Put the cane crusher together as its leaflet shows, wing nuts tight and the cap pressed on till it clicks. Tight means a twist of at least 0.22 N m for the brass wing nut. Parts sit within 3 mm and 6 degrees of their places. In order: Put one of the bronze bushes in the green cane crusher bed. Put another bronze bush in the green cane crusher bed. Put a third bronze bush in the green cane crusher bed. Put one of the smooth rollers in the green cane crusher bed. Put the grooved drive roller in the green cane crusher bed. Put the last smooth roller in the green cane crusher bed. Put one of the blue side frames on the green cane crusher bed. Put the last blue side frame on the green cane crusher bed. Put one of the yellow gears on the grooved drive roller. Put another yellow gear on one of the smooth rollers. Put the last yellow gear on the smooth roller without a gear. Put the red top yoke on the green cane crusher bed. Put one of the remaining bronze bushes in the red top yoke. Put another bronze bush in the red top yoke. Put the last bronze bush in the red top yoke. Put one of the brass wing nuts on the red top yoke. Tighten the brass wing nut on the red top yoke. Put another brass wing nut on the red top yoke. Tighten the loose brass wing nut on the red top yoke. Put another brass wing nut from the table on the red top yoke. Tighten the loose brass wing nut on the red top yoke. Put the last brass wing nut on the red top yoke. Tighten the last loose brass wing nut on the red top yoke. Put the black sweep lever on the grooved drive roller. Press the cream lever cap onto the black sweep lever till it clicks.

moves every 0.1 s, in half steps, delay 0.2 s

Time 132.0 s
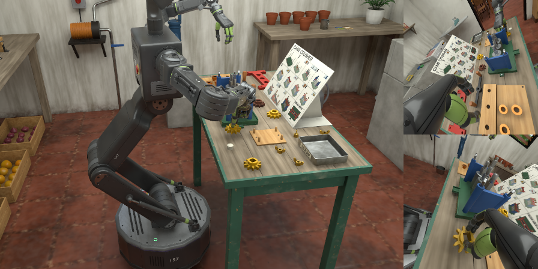C530 R536685596483598504522500597022t515529623i523564624m506567624r491540560l479540554e509622504 L529639738500600500429500571045t515483624i524423625m506423625r490460566l479461560e443610759

Rt501514496i499494499m500492498
R499502498t501509498i499494499m500494499l500501499
Rt499493504i501501502m500500503r499499509l500499508
Rt499491505i501501502m500500503
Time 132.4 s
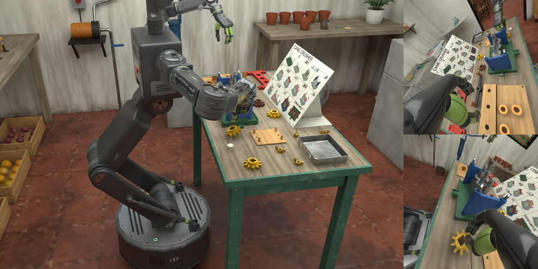C530 R536683596483598504522500597001t516542620i523558623m506559622r491541557l479541552e509622504 L529639738500600500429500571045t515483624i524423625m506423625r490460566l479461560e443610759

Rt499479504i501516502m500514502r500500505l500499504
Rt499479501i500518500m500517500r500500502l500500502
Ri500516500r500500501
Rm500508500
